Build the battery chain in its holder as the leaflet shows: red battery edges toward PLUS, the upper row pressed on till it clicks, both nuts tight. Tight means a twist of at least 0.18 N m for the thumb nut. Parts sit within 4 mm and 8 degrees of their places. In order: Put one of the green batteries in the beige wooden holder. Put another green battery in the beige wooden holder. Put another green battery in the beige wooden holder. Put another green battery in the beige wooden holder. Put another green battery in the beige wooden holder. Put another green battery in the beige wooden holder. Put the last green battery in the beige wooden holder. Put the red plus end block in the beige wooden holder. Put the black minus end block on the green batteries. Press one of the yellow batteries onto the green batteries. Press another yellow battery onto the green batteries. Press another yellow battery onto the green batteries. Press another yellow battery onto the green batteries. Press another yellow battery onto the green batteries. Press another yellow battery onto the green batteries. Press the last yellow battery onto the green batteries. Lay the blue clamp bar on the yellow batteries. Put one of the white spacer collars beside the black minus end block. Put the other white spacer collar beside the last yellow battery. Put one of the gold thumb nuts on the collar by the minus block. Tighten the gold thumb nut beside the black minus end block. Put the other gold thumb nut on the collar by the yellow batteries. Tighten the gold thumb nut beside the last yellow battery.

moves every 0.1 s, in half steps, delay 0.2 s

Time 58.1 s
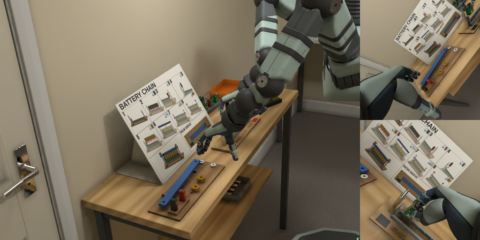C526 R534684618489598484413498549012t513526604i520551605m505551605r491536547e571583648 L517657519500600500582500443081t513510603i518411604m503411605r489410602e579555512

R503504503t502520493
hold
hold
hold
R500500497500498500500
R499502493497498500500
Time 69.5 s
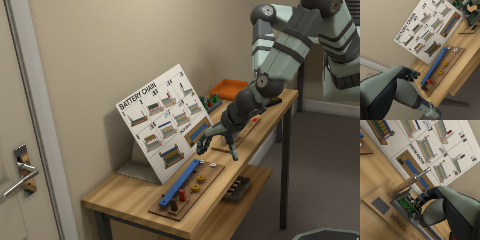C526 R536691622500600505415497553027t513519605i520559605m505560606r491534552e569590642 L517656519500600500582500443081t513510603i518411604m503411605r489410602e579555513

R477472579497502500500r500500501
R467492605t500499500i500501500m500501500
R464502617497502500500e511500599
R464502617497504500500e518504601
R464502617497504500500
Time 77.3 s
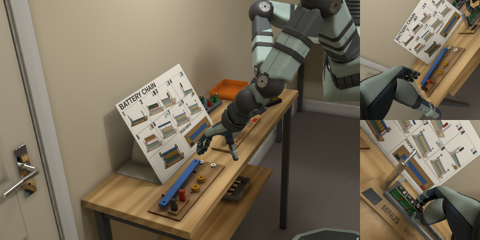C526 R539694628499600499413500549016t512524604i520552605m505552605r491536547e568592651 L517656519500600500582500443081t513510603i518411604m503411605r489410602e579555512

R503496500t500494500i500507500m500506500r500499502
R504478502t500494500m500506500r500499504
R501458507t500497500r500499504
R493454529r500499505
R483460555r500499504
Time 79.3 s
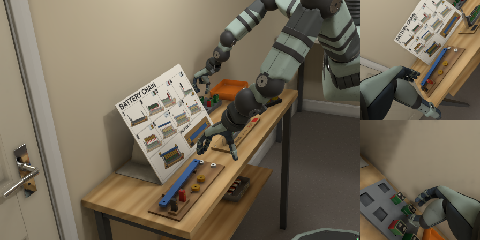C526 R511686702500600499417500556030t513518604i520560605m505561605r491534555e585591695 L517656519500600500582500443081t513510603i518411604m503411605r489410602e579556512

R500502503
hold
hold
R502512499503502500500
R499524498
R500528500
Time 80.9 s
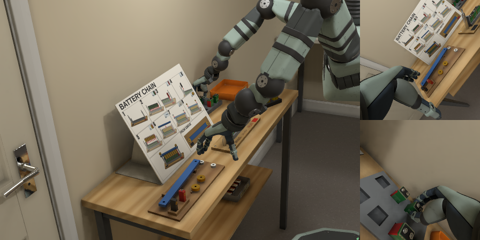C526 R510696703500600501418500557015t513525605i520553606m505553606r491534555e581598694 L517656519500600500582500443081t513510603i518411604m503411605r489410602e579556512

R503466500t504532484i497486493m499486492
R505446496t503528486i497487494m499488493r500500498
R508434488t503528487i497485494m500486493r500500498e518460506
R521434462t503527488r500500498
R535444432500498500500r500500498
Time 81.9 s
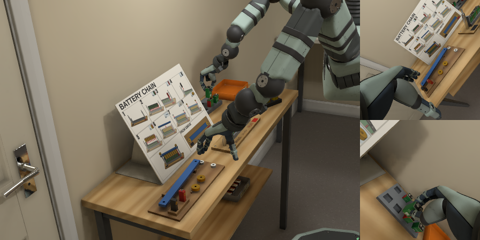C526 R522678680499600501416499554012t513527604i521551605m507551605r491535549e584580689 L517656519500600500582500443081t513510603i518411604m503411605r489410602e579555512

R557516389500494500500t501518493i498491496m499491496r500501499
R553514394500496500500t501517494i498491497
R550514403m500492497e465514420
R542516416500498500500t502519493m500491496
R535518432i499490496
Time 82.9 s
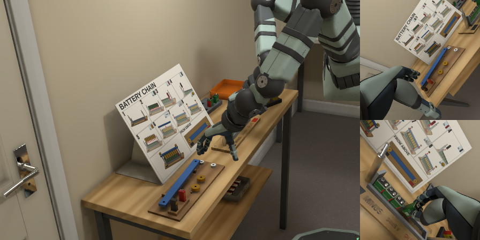C526 R544688635500600501413500549012t513527604i520551605m506552605r491536547e570585656 L517656519500600500582500443081t513510603i518411604m503411605r489410602e579555512

hold
R500498500i498489497
R497498497502502499500
R498500494504502499500
R498502491
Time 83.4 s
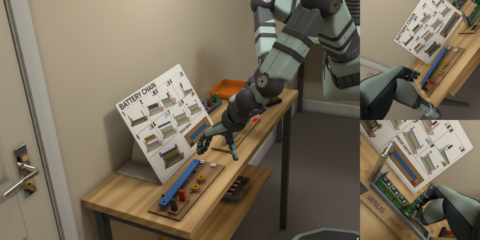C526 R544688635500600500413499549012t513527604i520551605m506552605r491536547e570585656 L517656519500600500582500443081t513510603i518411604m503411605r489410602e579555512

R499504496t502519493i498490496m499490495
R500508500t502518494m499490496
R501510502i498491497m499491496
R503510500t502519493
R503510500
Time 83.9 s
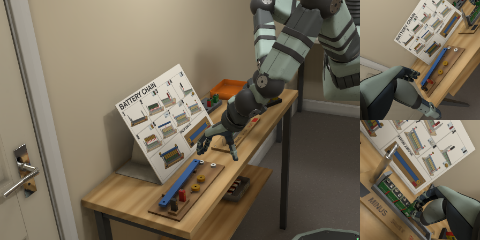C526 R542689634500600502413499550012t513526604i520551605m505551605r491536547e570587653 L517656519500600500582500443081t513510603i518411604m503411605r489410602e579555512

R501510502
R503510503
R503510503
R501508502
R501506502
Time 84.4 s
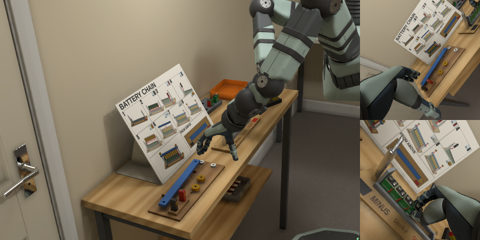C526 R543693634500600502413499550012t513526604i519551606m505551605r491536547e569590652 L517656519500600500582500443081t513510603i518411604m503411605r489410602e579555512

hold
hold
Rt502518493i499491497
R501500502502502499500t501509497i500496498m500496498
Rt500499500i499500500m500500501
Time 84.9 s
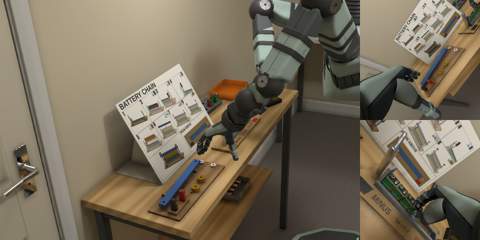C526 R543694634500600502413499549012t513526604i519551606m505551605r491536547e568591652 L517656519500600500582500443081t513510603i518411604m503411605r489410602e579555512

Ri500501500m500501500
Ri500501500
Rt501500500i500501500m500501499
Rt500499500i500502500m500502500
Rt500495500i500506500m500506500r500500501
R503496500t500493500i500507500m500506500r500499504
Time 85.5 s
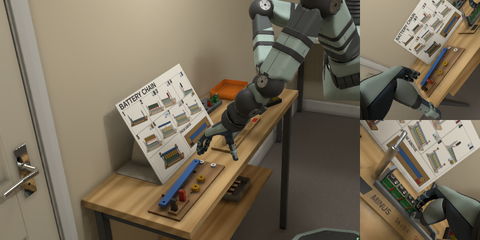C526 R542694634501600503414499550016t513524604i520553605m505553605r491536547e568591652 L517656519500600500582500443081t513510603i518411604m503411605r489410602e579555512

R503478500t500496500i500505500r500498505
R502456506t500499500m500502500r500498506
R498450523
R488454546r500499503
R477474576498502501500
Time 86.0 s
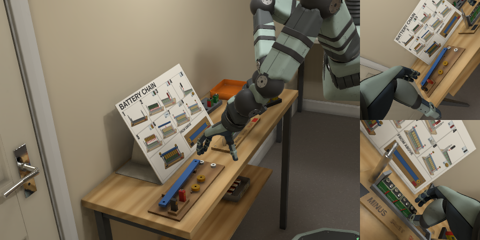C526 R542686636501600503413499550028t513519604i520560605m505559605r491534554e571584655 L517656519500600500582500443081t513510603i518411604m503411605r489410602e579555512

R469492601t500499500i500501500m500501500e523496600
R463500613497504500500
R463502616497506500500
R464500614
R465500612500504500500
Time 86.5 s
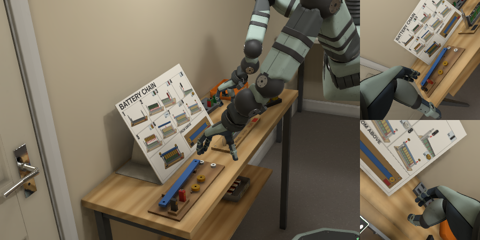C526 R533683659501600502415500552030t513518604i520561605m505560605r491533555e576581675 L517656519500600500582500443081t513510603i518411604m503411605r489410602e579555512

R468500606500506500500
R470502597498504501500
R473504584498502501500
R479506569
R487510547e505522519
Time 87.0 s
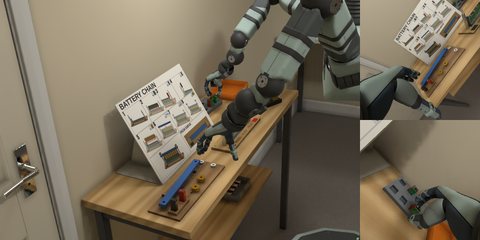C526 R523684690500600501417500556030t513518604i520561605m505560605r491533555e587585695 L517656519500600500582500443081t513510603i518411604m503411605r489410602e579555512

R493516526
R499512511
R503502503500502500500
hold
hold
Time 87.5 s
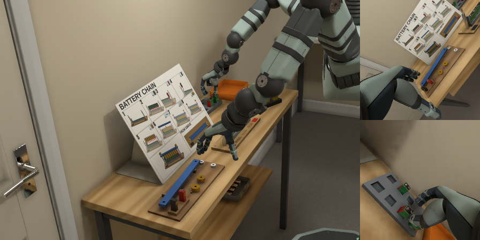C526 R520687697500600500417500556030t513518604i520561605m505560605r491533555e587588697 L517656519500600500582500443081t513510603i518411604m503411605r489410602e579555512

R502512499
R502524499498498501500
R500530500
R501526502
R503522500
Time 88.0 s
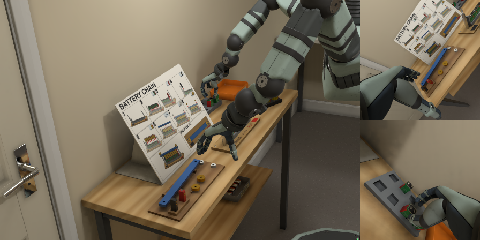C526 R520691696500600500417500556030t513518604i520561605m505560605r491533555e587590697 L517656519500600500582500443081t513510603i518411604m503411605r489410602e579555512

R503514500t500502500i500498500m500498500
R503508500t500505500i500494500m500495500
Rt500509500i500491500m500492500
Rt500505500i500494500m500495500
Rt500504500i500494500m500495500
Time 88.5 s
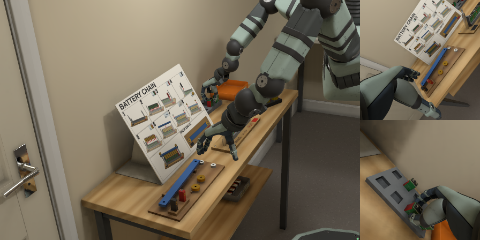C526 R520695696500600500417500556023t513521604i520557606m505557605r491533555e585594697 L517656519500600500582500443081t513510603i518411604m503411605r489410602e579555512

Rt500500499i500499500m500499500
Rt501515495i499493497m500493497r500501499
R503484500t503528488i498487494m499488493r500500498
R505468496500498500500t504533483i497483492m499484491r500500497
R512464480500490500500t505533483i497483493
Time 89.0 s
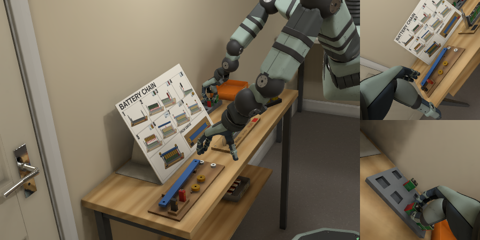C526 R520695696500600500417500556013t513526604i520551605m505552605r491534555e585594697 L517656519500600500582500443081t513510603i518411604m503411605r489410602e579555512

R522466464500478500500t505533482i498482492m499484492r500500498
R524474457500462500500t505532483r500500498
R524486457500446500500t504530485i498483493m500485493r500500498
R522492461500440500500t504529487i497484494m502486494r500501498e534496529
R521494465500438500500t503527488i498485494m501488494r500501498e531502529
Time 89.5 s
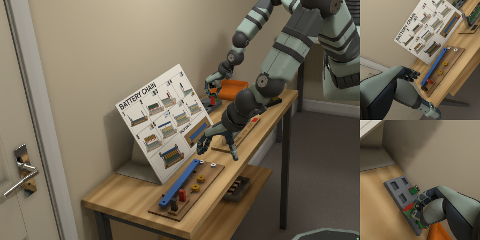C526 R525687687500600500405500530011t513527604i520551605m504551604r491534551e592585700 L517656519500600500582500443081t513510603i518411604m503411605r489410602e579555512

R519496469500438500500t502524490i498486495r500501498e525502521
R517496470500438500500t502522491i497489496m498489495r500501498e518504516
R517496470499438498500t502520492i498490496m498491495
R517496470500440500500t502519493m499491496r500501499
R516496472500440500500
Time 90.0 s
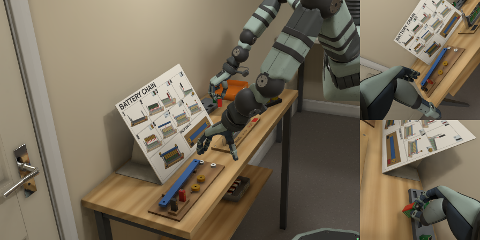C526 R529686679500600500403500477012t513527604i519551605m506552605r491535548e598585705 L517656519500600500582500443081t513510603i518411604m503411605r489410602e579556512

R516496472500438500500t502520492
R517498473502438499500
R515498475502440499500t503522491i497489496m499490495
R514496473500440500500t503523491m499489495
R514496473500440500500i498488496
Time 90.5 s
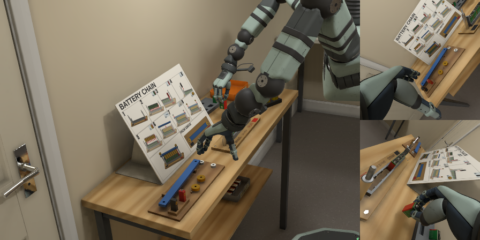C526 R533685671500600501432500427012t512527604i521551605m506552605r491536547e597585704 L517656519500600500582500443081t513510603i518411604m503411605r489410602e579556512

R515496475500440500500t503524490i498487495
R517496473500438500500
R516496472502438499500
R516496472502440499500
R516496472500440500500
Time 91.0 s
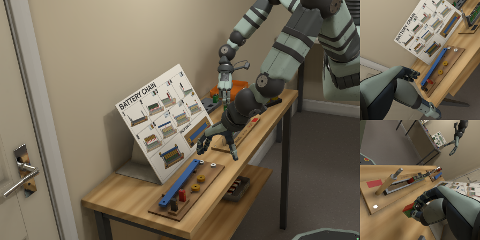C526 R537684664499600500485500401012t512527604i519551605m505552605r491536547e589585698 L517656519500600500582500443081t513510603i518411604m503411605r489410602e579556512

R516496472500440500500
R517496470502440499500
R519496469502440499500
R519498466502440499500
R519498464500440500500
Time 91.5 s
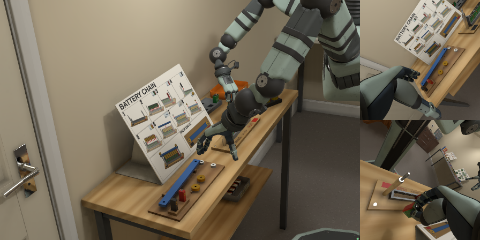C526 R541684655500600500542500409012t512527604i519551605m505552605r491536547e580585684 L517656519500600500582500443081t513510603i518411604m503411605r489410602e579556512

R522498461500440500500
R523500458500442500500
R521510465502458499500
R515516477502478499500
R508510491500490500500
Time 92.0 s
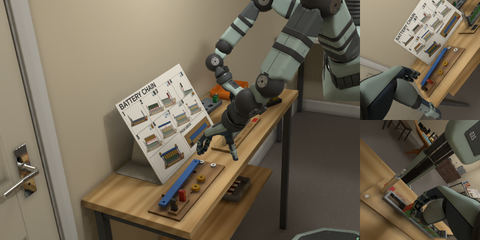C526 R546684645500600500584500446012t512527604i519551605m505552605r491536547e573583665 L517656519500600500582500443081t513510603i518411604m503411605r489410602e579555512

R504502499
R504500502
hold
hold
R500502497499502498500t503523490
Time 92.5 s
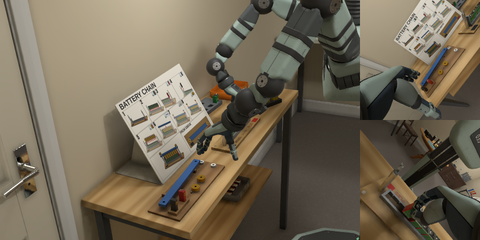C526 R548686642500600500588500452012t512527604i519551605m505552605r491536547e571584660 L517656519500600500582500443081t513510603i518411604m503411605r489410602e579555512

R498504494
R498506494497502497500
R498506494
R498506494497500497500
R499506496
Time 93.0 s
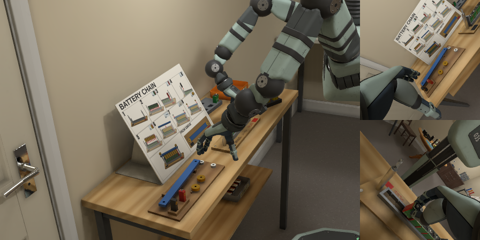C526 R547688641502600499587498451012t513527604i519551605m505552605r491536547e570587661 L517656519500600500582500443081t513510603i518411604m503411605r489410602e579555512

R500508500
R501510502
R503510500
R503510500
R503510503
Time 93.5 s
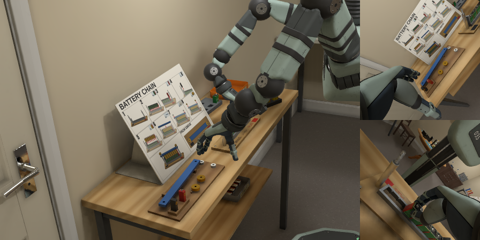C526 R546690640503600498587496451012t513527604i519551605m505552605r491536547e569590661 L517656519500600500582500443081t513510603i518411604m503411605r489410602e579555512

R503510503
R503510500
R503508500
R501506502
Rt502522491i499487495
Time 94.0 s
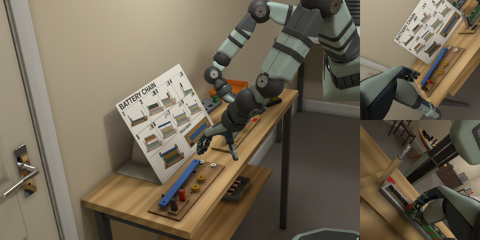C526 R546693640503600498587496451012t513527604i519551605m505552605r491536547e569593660 L517656519500600500582500443081t513510603i518411604m503411605r489410602e579555512

hold
hold
hold
R503500500500502500500t502519493i499490496m499491496
Rt501508498i500496499m500496499
Rt500499500i499500500m501500500
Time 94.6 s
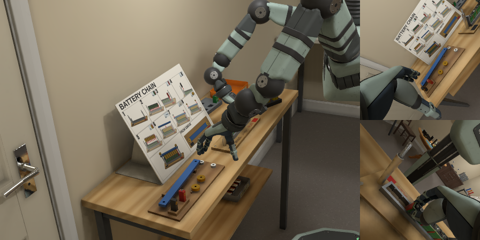C526 R546694640503600498587496451012t512527604i520551605m505552605r491536547e568593660 L517656519500600500582500443081t513510603i518411604m503411605r489410602e579555512

Ri499501500m500501500
R503502503
Rt500500499i500501500m500501500
Rt500498500i500502500m500502500
R503496500t500494500i500507500m500506500r500499502
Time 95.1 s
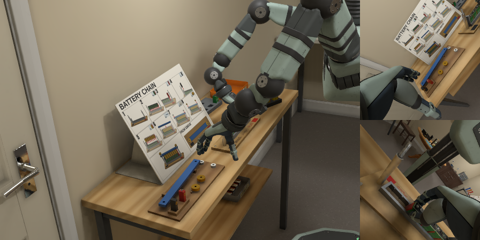C526 R546694640503600498587496450015t512525604i519553605m505553605r491536547e568593661 L517656519500600500582500443081t513510603i518411604m503411605r489410602e579555512

R501476502m500506500r500499504
R501456507500502500500i501504500m500504500r500498505
R497454528500518500500r500499505
R491462549500536500500t500500501r500499504
R487476557500548500500e525492581
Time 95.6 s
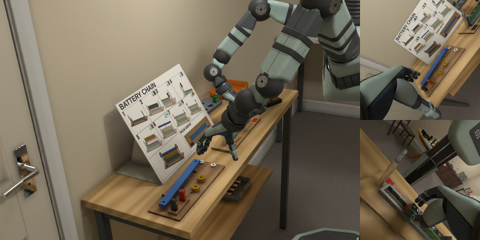C526 R546688641503600498585496448028t512519604i520560605m505560605r491534552e571588664 L517656519500600500582500443081t513510603i518411604m503411605r489410602e579555512

R489488556500556500500t501499500i500501500m500501500
R491494549500560500500r500500501
R491496543501560502500
R493498539500560503500
R492498538500560503500
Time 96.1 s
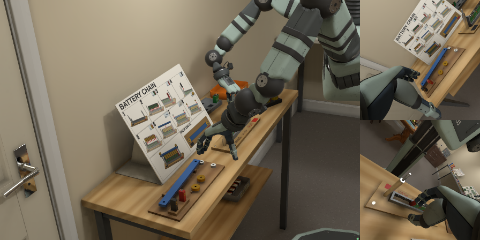C526 R542683654503600498554497416029t513518604i520560605m505560605r491534555e577586681 L517656519500600500582500443081t513510603i518411604m503411605r489410602e579555512

R492500538500558500500
R492500538500558500500
R494500536501560502500
R495500535501560502500
R494500533500558500500
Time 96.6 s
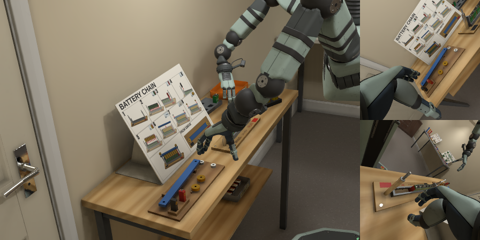C526 R539683665501600498500498400030t513518604i520561605m505561605r491534555e588586696 L517656519500600500582500443081t513510603i518411604m503411605r489410602e579556512

R494500533500558500500
R494500533500560500500e537504532
R494498533501560502500
R494500533501558502500
R493500532500558500500
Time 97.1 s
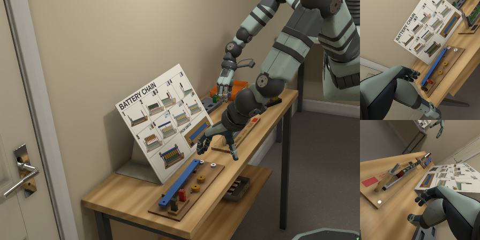C526 R537683674500600498445499417030t513518604i520561605m505561605r491534555e599586706 L517656519500600500582500443081t513510603i518411604m503411605r489410602e579555512

R491500533500560500500
R492500535501560502500
R492498535501558502500
R492498535500558500500
R492500538500560500500
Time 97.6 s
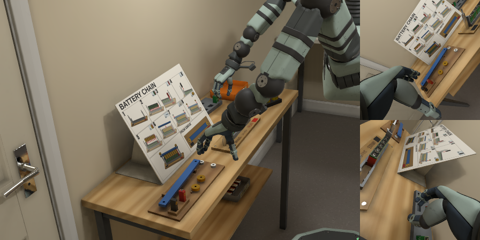C526 R534684684499600500408499460030t513518604i520561605m505561605r491534555e605585710 L517656519500600500582500443081t513510603i518411604m503411605r489410602e579555512

R490500539502560499500e485502491
R489500540502560499500e480502488
R490500544500560500500e472500482
R488502549500558500500
R487504550500554500500
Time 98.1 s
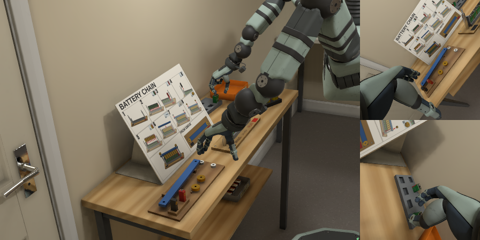C526 R531684695500600500401500517030t513518604i520561605m505561605r491534555e602585708 L517656519500600500582500443081t513510603i518411604m503411605r489410602e579556512

R490510542501540502500
R494514528501524502500
R499510514500510500500
R502502506
hold
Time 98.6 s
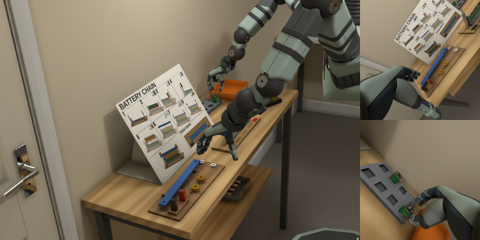C526 R527687706500600500417500556030t513518604i520561605m505561605r491534555e595587704 L517656519500600500582500443081t513510603i518411604m503411605r489410602e579555512

hold
R500512500
R497524500
R498528501
R500528500498498501500
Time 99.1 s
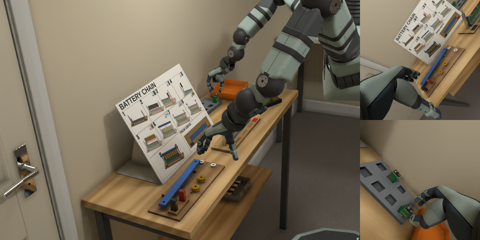C526 R527688707500600500418500557030t513518604i520561605m505561605r491534555e595588704 L517656519500600500582500443081t513510603i518411604m503411605r489410602e579555512

R503522500
R504514499t500501500i500498500m500498500
R503506500t500504500i500494500m500495500
R503502500t500508500i500491500m500492500
Rt500510500i500495500m500495500
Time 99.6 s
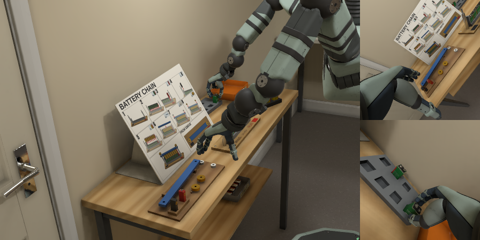C526 R527695707500600500417500556028t513518604i520559605m505560605r491534555e592593704 L517656519500600500582500443081t513510603i518411604m503411605r489410602e579555512

Rt500503500i500494500m500495500
Rt500498500i500498500m500498500
Rt501512496i498492497m500493497r500500499
R502484499t503528488i497487494m499488494r500500497
R503468497t504535482i497483493m499485492
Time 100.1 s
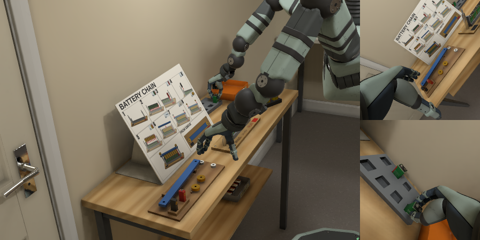C526 R527695707500600500417500556016t513524604i520552606m505553605r491534555e592593704 L517656519500600500582500443081t513510603i518411604m503411605r489410602e579555512

R509454482i498483492m499485492r500500498
R516448463t505534482i497481492m499483492r500500498
R526446440500498500500t504532483m499484492r500500498
R535448420t504530485i499482493m499485493r500500498e505460481
R541454405500496500500t502528487i504483493m500489494r500501498
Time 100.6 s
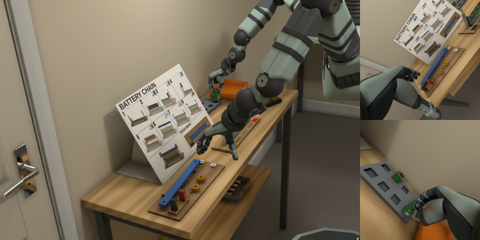C526 R528686703500600500417500556011t513527603i518551605m505551605r491534552e595586703 L517656519500600500582500443081t513510603i518411604m503411605r489410602e579555512

R545462394500494500500t500526488i502484494m500490495r500501498
R547480387500494500500t500524490i497487495m500490495r500501498
R547498387500494500500t501521492i497489496r500501498
R545514394t501519493m499490496
R541526405500496500500t501518493i499490496m498491496r500501499
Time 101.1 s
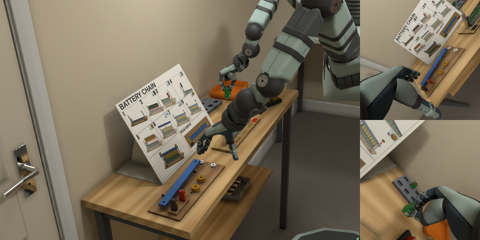C526 R540676676499600500415500552011t513527604i521551605m506552605r491535549e592575693 L517656519500600500582500443081t513510603i518411604m503411605r489410602e579556512

R533530421
R529530438500498500500i498491497m499491496
R521528459t503521492i498490496m500490495e468530451
R512526477t503523491i498489496m500489495e477530475
R506516492i498488496e488518489
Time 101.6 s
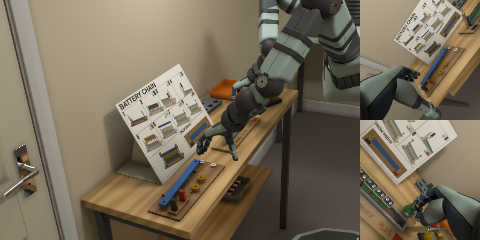C526 R550683650500600500413500549012t512526604i520551605m505552605r491536547e575578667 L517657519500600500582500443081t513510603i518411604m503411605r489410602e579556512

Rt503524491e497504497
hold
Rt503523491 L503498500
R503500500t503521492i498489496m499490495
R499502498500502500500t503519493i499490496m499490496
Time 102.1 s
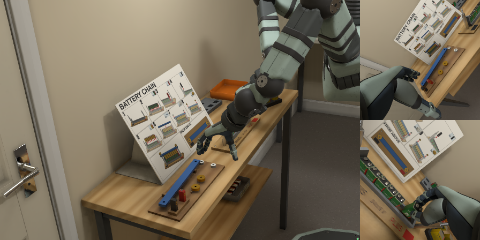C526 R551686648500600500413500549012t512527604i520551605m506552605r491536547e574581665 L517656519500600500582500443081t513510603i518411604m503411605r489410602e579556513

R496504495498504501500t503518493m499491496
R495506494498504501500
R496506495498504501500i498491497
R498504494500504503500t502519493
R498504494501504502500t502521492i498490496m499490495
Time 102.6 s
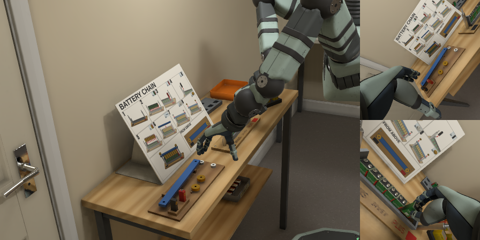C526 R550688647499600499414500552012t513526604i520551605m505552605r491536547e573582663 L517657519500600500582500443081t513510603i518411604m503411605r489410602e579556512

R497508497i498489496
R500510500500502500500t503521492
R501510502t503522491
R503510503i499488496
R503510503
